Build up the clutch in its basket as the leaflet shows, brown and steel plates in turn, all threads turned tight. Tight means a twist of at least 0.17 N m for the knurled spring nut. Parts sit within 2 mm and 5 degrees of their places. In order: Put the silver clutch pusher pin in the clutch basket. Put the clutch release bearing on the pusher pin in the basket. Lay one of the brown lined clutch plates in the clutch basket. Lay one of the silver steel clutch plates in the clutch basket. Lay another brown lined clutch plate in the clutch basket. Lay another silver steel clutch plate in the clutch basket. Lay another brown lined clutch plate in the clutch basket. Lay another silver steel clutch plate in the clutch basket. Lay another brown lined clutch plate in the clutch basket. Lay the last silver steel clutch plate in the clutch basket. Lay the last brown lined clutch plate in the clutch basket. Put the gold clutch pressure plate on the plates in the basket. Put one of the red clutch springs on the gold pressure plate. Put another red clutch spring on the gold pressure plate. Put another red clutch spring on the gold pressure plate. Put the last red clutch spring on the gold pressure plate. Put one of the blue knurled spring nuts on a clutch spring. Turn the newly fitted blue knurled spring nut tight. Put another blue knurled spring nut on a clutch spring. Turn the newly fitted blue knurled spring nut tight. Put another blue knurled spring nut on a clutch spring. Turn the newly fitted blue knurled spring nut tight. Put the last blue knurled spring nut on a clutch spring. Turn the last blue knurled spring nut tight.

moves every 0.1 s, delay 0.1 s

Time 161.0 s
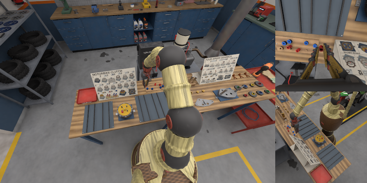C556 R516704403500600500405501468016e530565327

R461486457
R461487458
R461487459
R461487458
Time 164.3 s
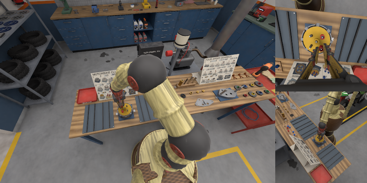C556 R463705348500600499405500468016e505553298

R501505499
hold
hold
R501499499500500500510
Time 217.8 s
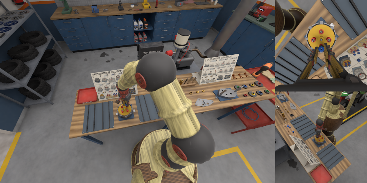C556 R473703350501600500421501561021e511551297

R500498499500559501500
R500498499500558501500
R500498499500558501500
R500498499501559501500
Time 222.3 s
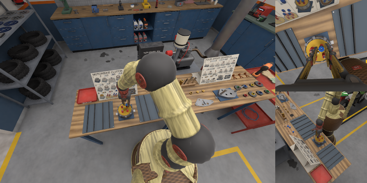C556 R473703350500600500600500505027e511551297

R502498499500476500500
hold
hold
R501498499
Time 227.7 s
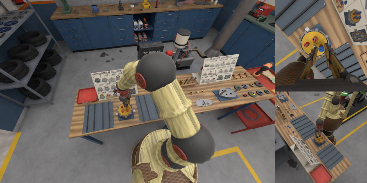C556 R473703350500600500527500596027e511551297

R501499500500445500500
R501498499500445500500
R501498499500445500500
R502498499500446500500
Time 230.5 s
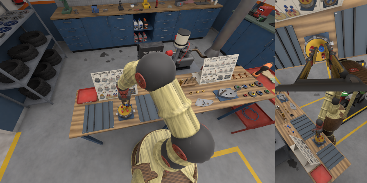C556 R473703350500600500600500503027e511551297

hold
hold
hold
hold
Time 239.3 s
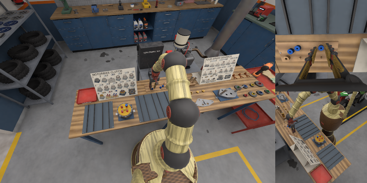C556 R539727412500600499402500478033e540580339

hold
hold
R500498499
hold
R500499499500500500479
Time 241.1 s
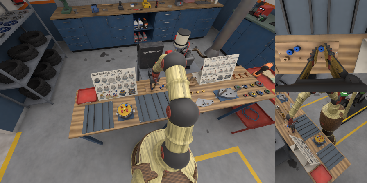C556 R539726412500600500402500478021e540581340

R486461484500490500500
R475466474499479500500
R467477465499468500500
R462484462499459500500
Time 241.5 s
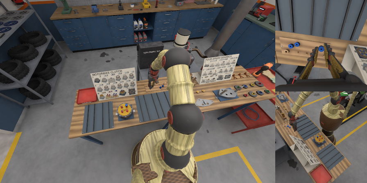C556 R532713405500600500409500458021e537569332

R462484462499454500500
R463484462499451500500
R464485463499450500500
R466485464499450500500
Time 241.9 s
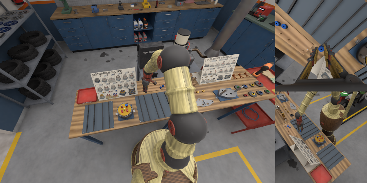C556 R517707389501600500454500411021e531560321

R467486465499449500500
R468486466499449501500
R468486466499449501500
R468486466499449501500
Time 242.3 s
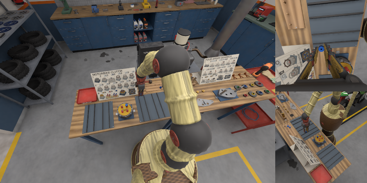C556 R503701376501600500524500403021e525554310

R467486465500449500500
R466487465500449500500
R465488464499449501500
R464490463499450501500
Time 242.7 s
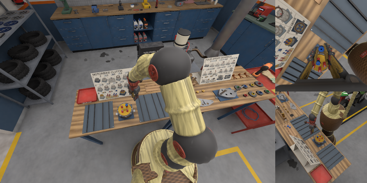C556 R489697362501600501583500444021e520549300

R463492462499451501500
R463495460499454500500
R463496462499459501500
R467501466499467501500
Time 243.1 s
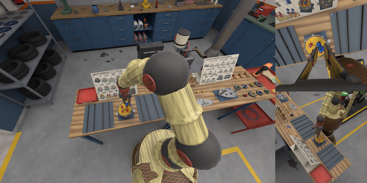C556 R474694346501600500600499508021e515546291

R473506472499475501500
R484510483499486501500
R493511493
R500508498
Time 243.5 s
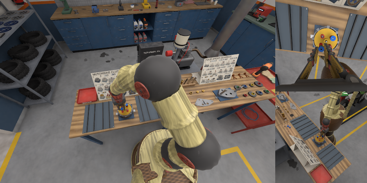C556 R464697337501600500592499538021e511547288

hold
hold
hold
hold
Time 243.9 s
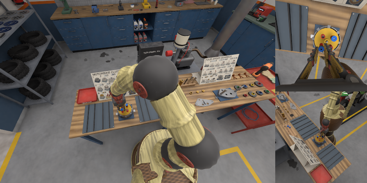C556 R464699337500600499593500537021e509548289

hold
R501499500
hold
hold
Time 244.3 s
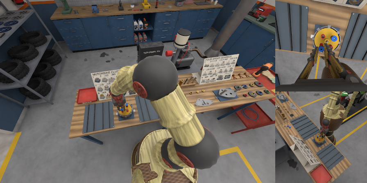C556 R464699337500600499593500537021e509548289

hold
R502500500501490500500
R502501500501482500500
R501503499500485500500
R501503499
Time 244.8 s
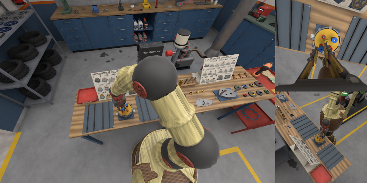C556 R464700337500600500587500549021e509548289

hold
hold
hold
R501502499
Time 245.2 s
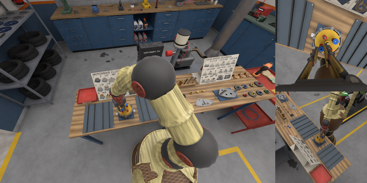C556 R464701337500600500585500553021e508549290

R501504499500503500500
R501503500500522500500
R501500500500542501500
R501499500501553501500
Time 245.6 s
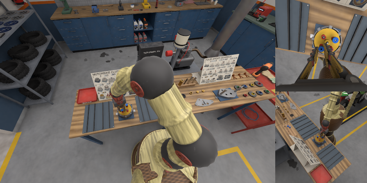C556 R464702337500600499593500536021e508549291

R501499500500555501500
R501499500500555500500
R501500500500555500500
R501500500500555500500
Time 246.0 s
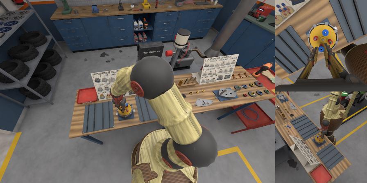C556 R464703337500600500591500460021e508549291

R501500500500556501500
R501500500500556501500
R501500500500555501500
R500500500500555500500
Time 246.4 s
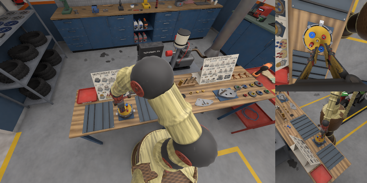C556 R464703338500600500535500406021e507550291

R500500500500555500500
R500500500500555501500
R500500500500555501500
R500499500500555501500
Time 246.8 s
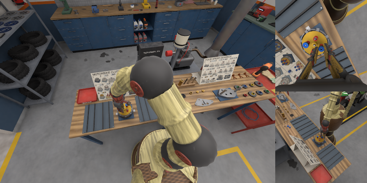C556 R464703338501600500459500409021e507550292

R500499500500555501500
R500499500500555501500
R500499500500556501500
R500500500500556501500
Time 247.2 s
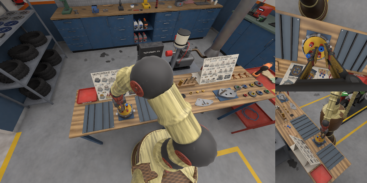C556 R464703337501600499406500465021e507550292

R500500500501555501500
R500499500501555501500
R500499500500555501500
R500499500500555501500
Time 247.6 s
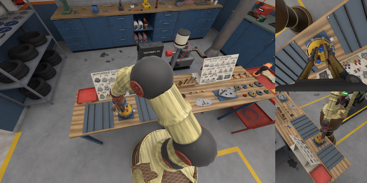C556 R464703337501600500409501542021e507550292

R500499500501555501500
R500500500501555501500
R500500500501555501500
R500499500500555501500
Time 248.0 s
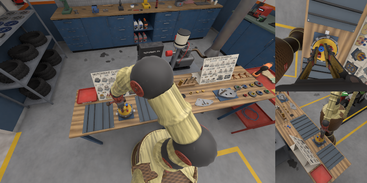C556 R464703337500600499465501594021e507549291

R500499500500555500500
R500499500500556500500
R500499500500552500500
R500499500501533501500
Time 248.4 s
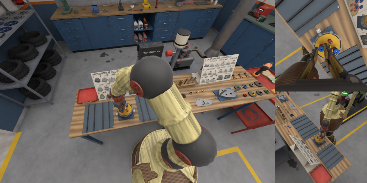C556 R464703337501600499542500591021e507550291

R501499500501513501500
hold
hold
R500499500500499500510
R500499500500499500506
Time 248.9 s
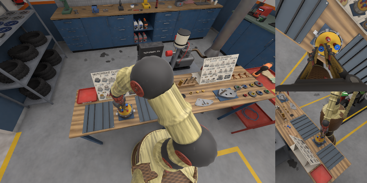C556 R464703337500600500560500580021e508549291

hold
R501499500
R502499499500496500500
R502498498500477500500
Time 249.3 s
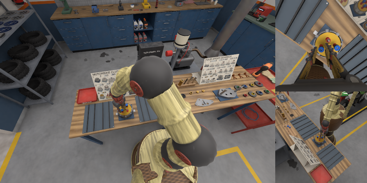C556 R464703337500600500559500580028e507550291

R502498498501456500500
R502498499501444500500
R502498499500442500500
R501498499500442500500
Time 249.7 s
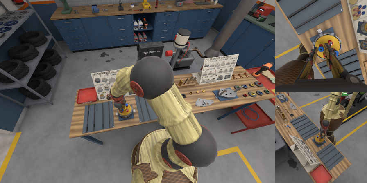C556 R464703337500600500512500599027e508549291

R501498499500442500500
R502498499500441500500
R502498499500441500500
R502498500500442500500
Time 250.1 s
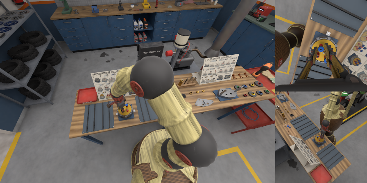C556 R464703337500600500434500575027e508549291

R501498500500442500500
R501499500500442500500
R501499499501442500500
R502499499501441500500
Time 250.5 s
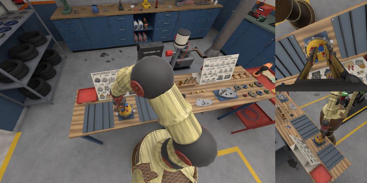C556 R464703337500600500400500502027e508549291

R501498499500441500500
R501498499500442500500
R501498500500442500500
R501498500501442500500
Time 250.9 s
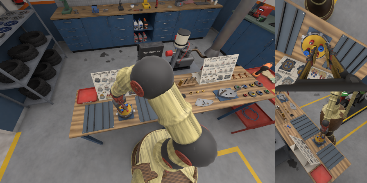C556 R464703337500600500431500427027e508549291

R501498500501442500500
R501499499501442500500
R501499499500441500500
R501498499500441500500
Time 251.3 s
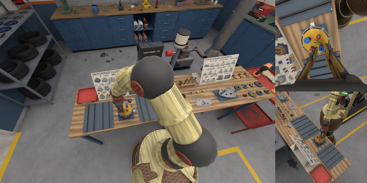C556 R464703337500600500507500400027e508549291

R501498499501442500500
R501498499501442500500
R501499498500442500500
R501498499500442500500
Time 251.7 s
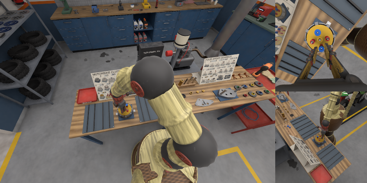C556 R464703337500600500579500439027e508549291

R501499499501445500500
R501498499501464500500
hold
hold
